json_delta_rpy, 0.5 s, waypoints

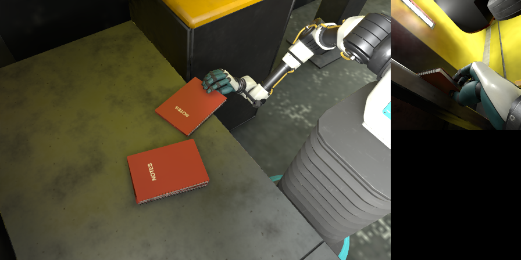R 257 -492 906, 99 -9 -5, 5 0 100, 7, tips 16 37 124, 25 58 125, 5 59 125, -13 59 122, -28 56 109. Camera 723 51 1730, -34 -44 -83, -82 56 4

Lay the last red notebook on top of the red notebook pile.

{"arm": {"position": {"x": 4.6, "y": -0.5, "z": 20.9}, "rotation": {"roll": 0.2, "pitch": 0.1, "yaw": 0.1}, "grip": 0.00, "thumb": {"thumb_x": 4.0, "thumb_y": 36.3, "thumb_z": -20.3}, "index": {"index_x": -5.2, "index_y": -21.1, "index_z": -9.9}, "middle": {"middle_x": 0.4, "middle_y": -10.3, "middle_z": -4.4}, "ring": {"ring_x": 0.8, "ring_y": -6.7, "ring_z": -3.0}, "little": {"little_x": 0.1, "little_y": -0.1, "little_z": 0.0}}}
